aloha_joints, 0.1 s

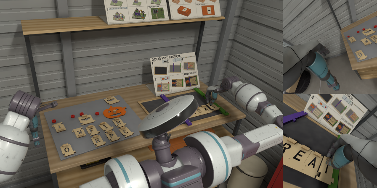R joints 113 96 -72 95 90 -57 3, 647 -717 57, 1 0 -100, 100 -5 1, 6, tips 21 46 153, 30 72 154, 6 73 155. L joints 29 85 60 130 90 -110 46, 455 476 303, 0 1 -100, -97 -26 0, 119, tips 21 14 152, 30 -130 154, 6 -130 154. Torso joints 282. Base. Camera -449 439 1021, 75 -40 -53, -44 -90 6
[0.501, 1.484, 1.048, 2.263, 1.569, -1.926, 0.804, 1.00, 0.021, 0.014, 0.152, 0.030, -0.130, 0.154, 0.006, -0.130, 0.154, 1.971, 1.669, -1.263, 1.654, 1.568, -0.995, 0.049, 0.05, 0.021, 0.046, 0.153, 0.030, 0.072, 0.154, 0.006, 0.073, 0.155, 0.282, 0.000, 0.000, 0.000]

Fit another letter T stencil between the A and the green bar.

[0.501, 1.484, 1.048, 2.263, 1.569, -1.926, 0.804, 1.00, 0.021, 0.014, 0.152, 0.030, -0.130, 0.154, 0.006, -0.130, 0.154, 1.965, 1.670, -1.268, 1.654, 1.569, -0.984, 0.050, 0.00, 0.025, 0.071, 0.144, 0.029, 0.056, 0.148, 0.007, 0.064, 0.151, 0.282, 0.000, 0.000, 0.000]
